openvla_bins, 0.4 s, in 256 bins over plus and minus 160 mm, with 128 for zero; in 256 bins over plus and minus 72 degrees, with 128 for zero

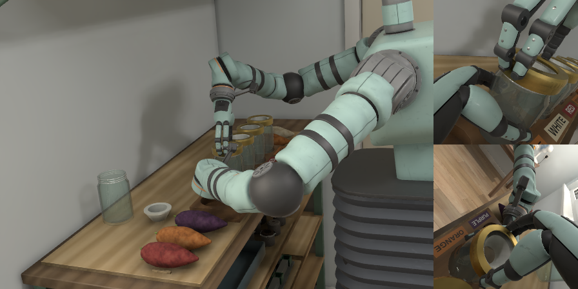R 26 3 1306, 9 95 31, -22 32 -92, 71, tips 12 -2 105, 18 81 105, 3 81 105. L 31 72 1323, 64 13 76, 74 14 -65, 70, tips 13 1 105, 17 -82 105, 4 -82 105. Base. Camera 539, -9 -95 -30

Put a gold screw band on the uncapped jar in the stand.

128 129 128 136 209 153 176 128 128 128 128 128 128 128 128 128 128 128 128 128 128 128 176 128 128 128 128 128 128 128 128 128 128 128 128
